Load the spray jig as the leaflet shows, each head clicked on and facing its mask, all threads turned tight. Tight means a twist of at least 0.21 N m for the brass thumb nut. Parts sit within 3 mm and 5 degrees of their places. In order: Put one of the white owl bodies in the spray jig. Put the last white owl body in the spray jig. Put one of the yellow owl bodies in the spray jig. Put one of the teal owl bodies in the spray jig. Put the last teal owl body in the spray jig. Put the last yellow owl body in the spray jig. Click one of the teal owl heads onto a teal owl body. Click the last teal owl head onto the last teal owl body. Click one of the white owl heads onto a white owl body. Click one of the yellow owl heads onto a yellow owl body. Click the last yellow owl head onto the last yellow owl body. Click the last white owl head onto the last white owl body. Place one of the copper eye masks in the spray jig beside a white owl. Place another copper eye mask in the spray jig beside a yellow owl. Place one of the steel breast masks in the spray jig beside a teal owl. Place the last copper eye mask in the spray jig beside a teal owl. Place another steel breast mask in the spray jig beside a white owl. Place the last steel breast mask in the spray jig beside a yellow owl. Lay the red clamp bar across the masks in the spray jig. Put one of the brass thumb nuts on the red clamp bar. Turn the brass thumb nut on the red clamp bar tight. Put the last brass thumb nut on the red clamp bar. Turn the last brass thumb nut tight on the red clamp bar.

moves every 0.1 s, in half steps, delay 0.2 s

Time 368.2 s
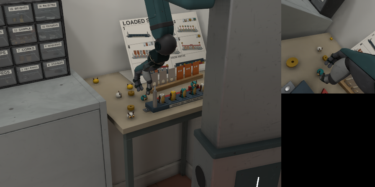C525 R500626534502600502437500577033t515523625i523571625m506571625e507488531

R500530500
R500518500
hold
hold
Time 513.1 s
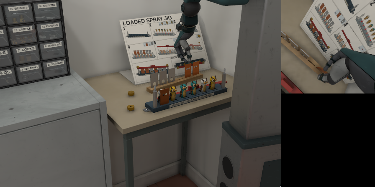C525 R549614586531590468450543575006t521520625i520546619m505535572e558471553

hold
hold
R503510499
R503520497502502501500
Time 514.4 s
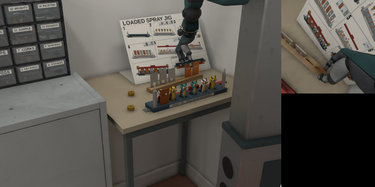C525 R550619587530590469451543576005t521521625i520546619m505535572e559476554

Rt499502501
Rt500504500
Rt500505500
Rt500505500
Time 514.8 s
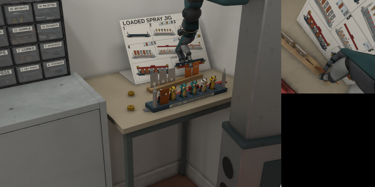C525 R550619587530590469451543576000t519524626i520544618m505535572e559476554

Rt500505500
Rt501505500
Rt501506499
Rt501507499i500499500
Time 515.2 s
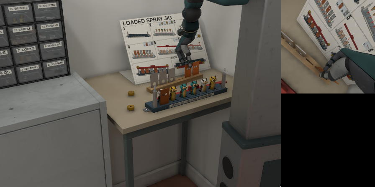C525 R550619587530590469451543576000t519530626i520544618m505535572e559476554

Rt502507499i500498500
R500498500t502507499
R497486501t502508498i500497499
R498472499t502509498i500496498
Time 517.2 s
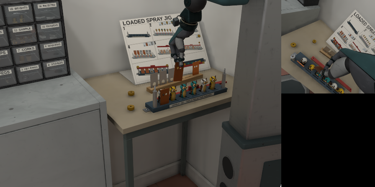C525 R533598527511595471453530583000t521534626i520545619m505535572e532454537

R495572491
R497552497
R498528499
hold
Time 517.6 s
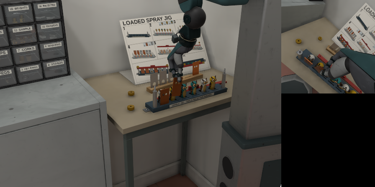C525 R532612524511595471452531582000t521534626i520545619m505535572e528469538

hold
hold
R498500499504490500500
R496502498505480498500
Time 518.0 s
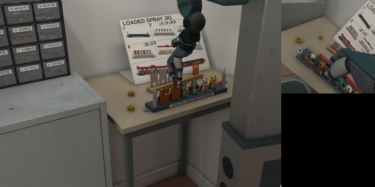C525 R532613524510595471452530582000t521534626i520545619m505535572e528470538

R496502498505484498500
hold
hold
R500502500
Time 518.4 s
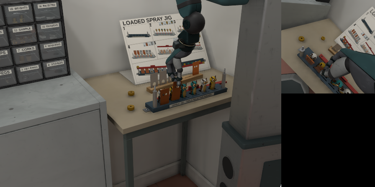C525 R531614524514596476444528578000t521534626i520545619m505535572e527471537

R500506500498502499500
R500508500
R500508500
R500506500
hold
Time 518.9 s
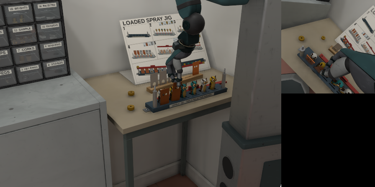C525 R531615524514596475445529578000t521534626i520545619m505535572e527472537

hold
hold
R502502501502500501500t501505499i500499499
R502504501504500502500
R498504499
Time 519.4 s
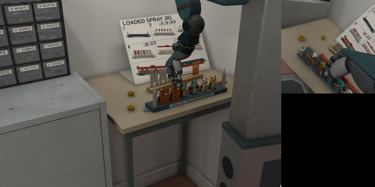C525 R531616524514596475445529578000t521534626i520545619m505535572e527473537

R493502497501502503500
R490504498t501505499
R492506499
hold
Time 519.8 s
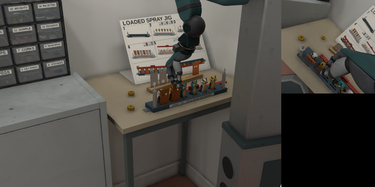C525 R531616524512596476445527579000t521534626i520546619m505535572e526474537

R498502499500500500500
hold
hold
Rt503499500i500499500
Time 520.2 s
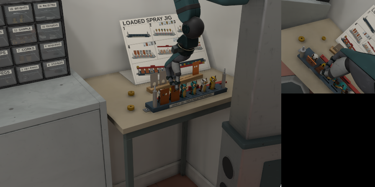C525 R530617524512596476445527579000t521534626i520546619m505535572e525475537

Rt504499500i500499500
Ri500499500
Rt504499499i500500499
hold
hold
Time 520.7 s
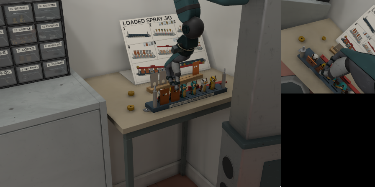C525 R530617524512596476445527579000t525532626i520547620m505535572e525475537

Rt499498500
Rt498496500
Rt497497500
Rt497497500
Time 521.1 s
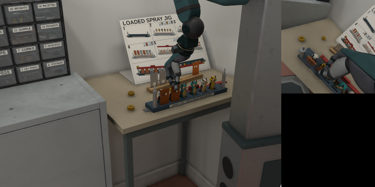C525 R530617524512596476445527579000t527531625i520547619m505535572e525475537

Rt498497500
Rt498497500
Rt498494500
Rt498494500
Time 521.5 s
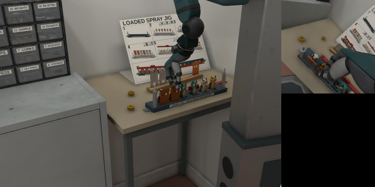C525 R530617524512596476445527579000t523527625i520547619m505535572e525475537

Rt499494500
Rt499496500
hold
hold
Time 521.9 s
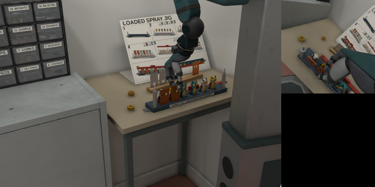C525 R530617524512596476445527579006t521520625i520547619m505535572e525475537

R502500496
R502500495
R504500495
R503500497
hold
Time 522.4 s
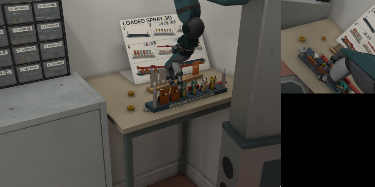C525 R530617523512596476445527579007t521519625i520547619m505535572e525475537

R501500498
hold
hold
R499484502t500501499
R497470507
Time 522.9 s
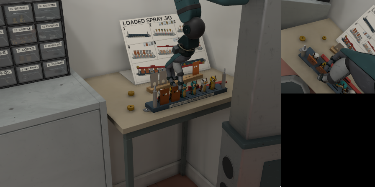C525 R530617523512596476445527579007t521519625i520547619m505535572e525475536

R487464525
R477470542
R464480565502500501500
R455490581504500502500
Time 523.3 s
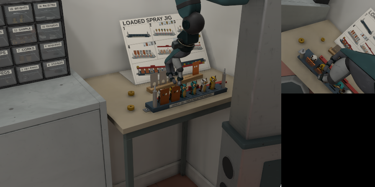C525 R529612526512596476445527579006t521520625i520547619m505535572e526467536

R449500589504500500500
R451508590
R452512588504500500500
R455512583
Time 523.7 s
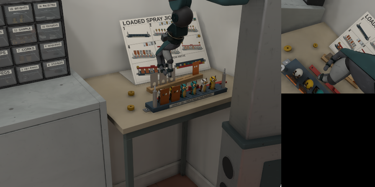C525 R519610543512597478445525580006t521520624i520547619m505535572e529465538

R464508565504498502500
R478504545
R490502522
hold
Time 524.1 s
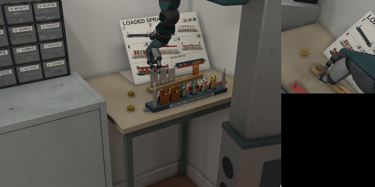C525 R511613558512597480445523580006t521520624i520547619m505535572e530467539

R500500500500500500500
hold
hold
R501512498
R501524498502500501500
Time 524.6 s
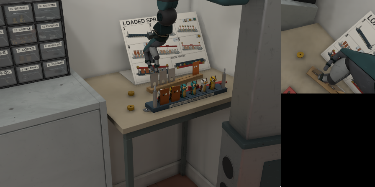C525 R510613560512597480445523580006t521520624i520547619m505535572e530468539

R502526496
R502520495
R507510490
R508504486
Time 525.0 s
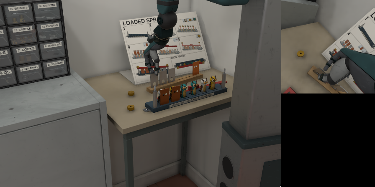C525 R510617559512597481444523580006t521520624i520547619m505535572e530471540

hold
hold
hold
Rt498502501i500497499
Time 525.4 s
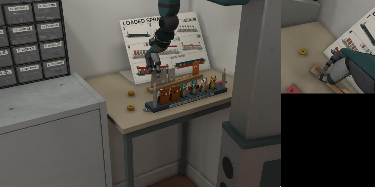C525 R511618557511597481444522580006t521520624i520547619m505535572e529473540

Rt497502501
Ri500497499
Rt499503501
Rt500503501
Rt500504500
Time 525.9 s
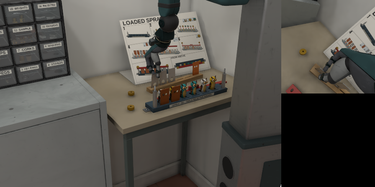C525 R511618557511597481444522580003t519522625i520544618m505535572e529473540

Rt501505500
Rt501506500
Rt501505500
Rt501506499
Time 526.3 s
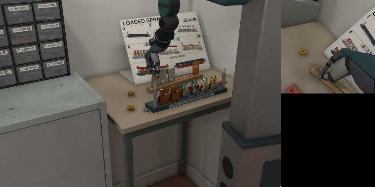C525 R511618557511597481444522580000t519527626i520543617m505535572e529473540

Rt501507499
Rt501508499
Ri500499500
Rt502508499i500497500
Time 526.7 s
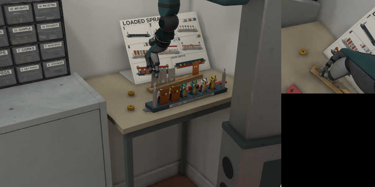C525 R511618557511597481444522580000t520532626i520544618m505535572e529472540

Rt502509498
Rt502509498i500496499
Rt502510498i500496498
hold
hold
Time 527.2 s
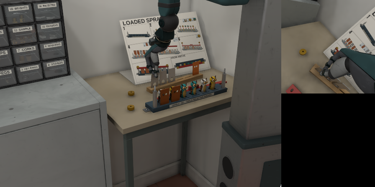C525 R511618557511597481444522580000t521533626i521544619m505535572e529472540

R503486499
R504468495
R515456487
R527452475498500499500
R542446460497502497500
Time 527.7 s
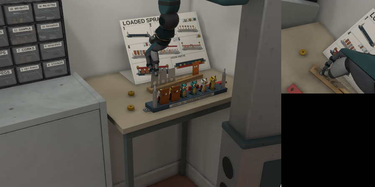C525 R512614557511598481444522580000t521534626i521545620m505535572e530467539

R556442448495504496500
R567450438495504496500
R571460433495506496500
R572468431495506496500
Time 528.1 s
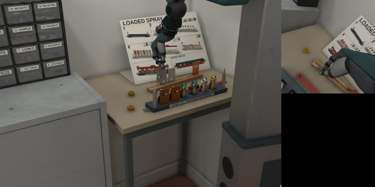C525 R521602548513597479446524581000t522534626i521545620m505535572e534455538

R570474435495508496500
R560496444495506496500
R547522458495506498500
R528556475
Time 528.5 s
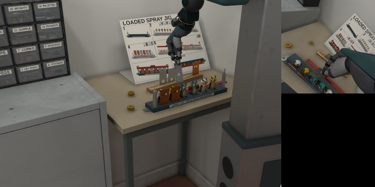C525 R536596534514596476450528582000t521535626i521545620m505535572e537452539

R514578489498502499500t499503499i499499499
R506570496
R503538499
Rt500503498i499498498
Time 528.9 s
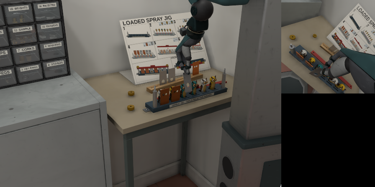C525 R541608529514595473453530583000t521535626i521545620m505535572e537467544

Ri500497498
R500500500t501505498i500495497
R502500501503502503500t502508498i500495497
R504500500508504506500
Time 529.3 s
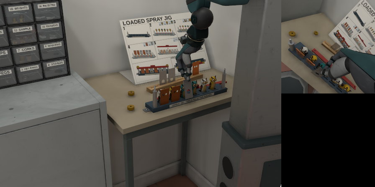C525 R541611529514595474453530583000t520535625i520546619m505535572e537468544

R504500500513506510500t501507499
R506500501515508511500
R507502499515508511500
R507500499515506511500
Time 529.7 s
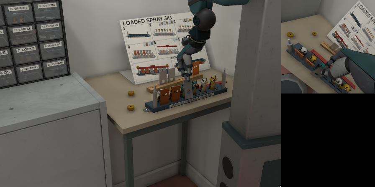C525 R542611529509598480454522586000t521536625i520546619m505535572e538472545

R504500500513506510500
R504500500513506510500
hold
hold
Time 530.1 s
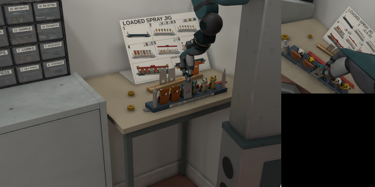C525 R542611529500599489457510590000t521536626i520546619m505535572e539478546

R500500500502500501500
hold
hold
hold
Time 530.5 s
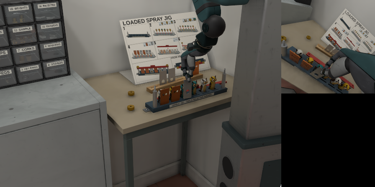C525 R543611529498600492458507590000t521536626i520546619m505535572e539479546

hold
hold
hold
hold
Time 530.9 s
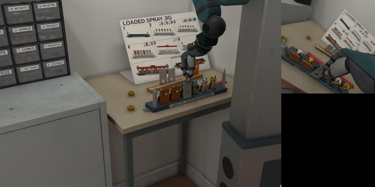C525 R543611529498600492458506590000t521536626i520546619m505535572e539479546

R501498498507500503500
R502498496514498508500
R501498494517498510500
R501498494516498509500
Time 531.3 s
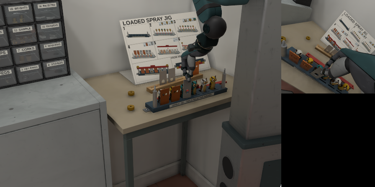C525 R543611529496600497457501590000t521536626i520546619m505535572e539482546

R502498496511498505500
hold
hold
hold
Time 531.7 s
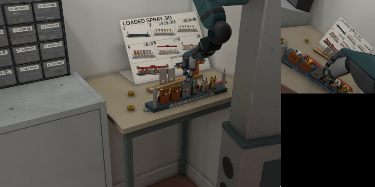C525 R543611529492600505457492590000t521536626i520546619m505535572e538487546

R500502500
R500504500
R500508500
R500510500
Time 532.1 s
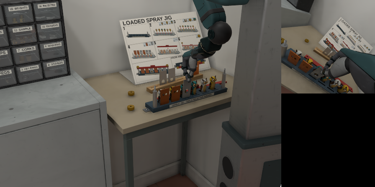C525 R543611529492600505457492590000t521536626i520546619m505535572e538487546

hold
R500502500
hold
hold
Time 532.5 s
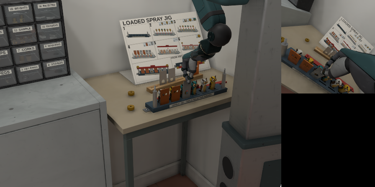C525 R542613529492600505456492590000t521536626i520546619m505535572e538489545

R502502501501502503500t501502499i500498499
R502506501
R498506499
R494506499499500502500t501505499
R494506499
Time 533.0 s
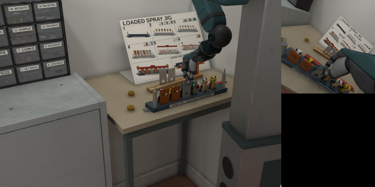C525 R543613529491599505457491590000t521536625i520546619m505535572e539490546

R496506500
hold
hold
hold
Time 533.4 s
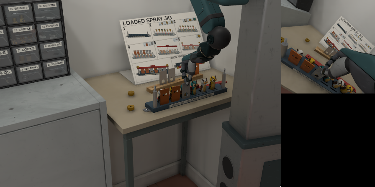C525 R541615529490599505457491590000t521537625i520547620m505535572e538491545

Rt503499500i500499500
Rt504499500i500499500
Ri500500499
Rt504499500
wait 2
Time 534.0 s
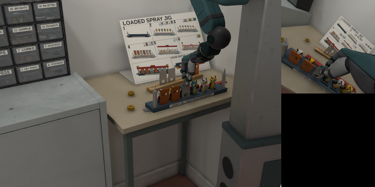C525 R542615529490599505457491590000t525535626i521547619m505535572e538491545

Rt500499500i500500501
Rt499499500
Rt498499500
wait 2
R500502500t499497500
hold
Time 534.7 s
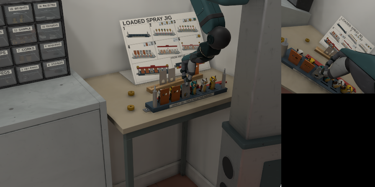C525 R541615529490599505457491590000t525533626i520547620m505535572e538491545

Rt499496500
Rt499496500
Rt499495500
Rt499495500
Rt499494500
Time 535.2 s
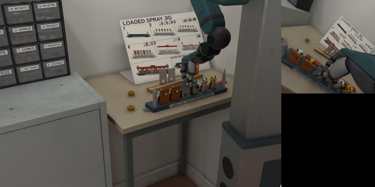C525 R541615529490599505457491590000t524529626i520546620m505535572e538491545

Rt499494500
Rt499494500
Rt499494500
hold
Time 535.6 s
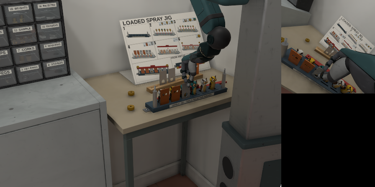C525 R541615529490599505457491590004t523522626i520546620m505535572e538491545

Rt500498500
hold
hold
R502500496
R502500495
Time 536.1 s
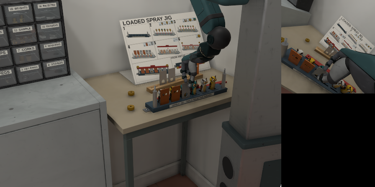C525 R541615529490599505457491590008t522518626i520546620m505535572e538491545

R503500493
R502502495
hold
R500500500
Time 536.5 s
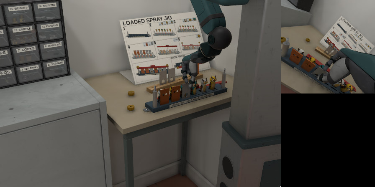C525 R542615528490599505457492590008t522518626i520546620m505535572e538492545

hold
hold
R499486502t500501499
R501472507
R505476528498502495500t500501499
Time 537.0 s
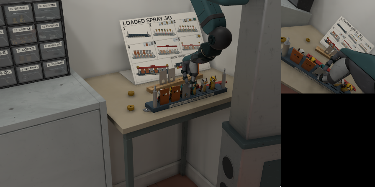C525 R542614528490599505457491590008t522518626i520547620m505535572e538491545

R511488553495504487500t499501500
R518498582491504481500t499501500
R524502605488502477500
R528502615485500476500t500501500
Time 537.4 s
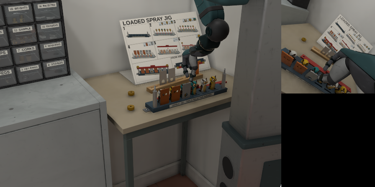C525 R544611535496600503458496591007t522519625i520547620m505535572e541484547

R529502616484496477500
R529502616483494479500
R530502614483490479500
R531502617482488481500
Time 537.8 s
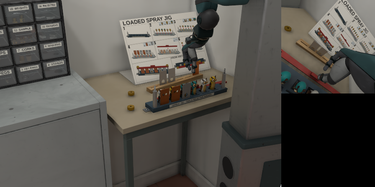C525 R550612561514599491458514589006t521520625i520547620m505535572e555468552

R530502614481488483500
R528502609482488486500
R525504596483486488500
R519510565488490492500
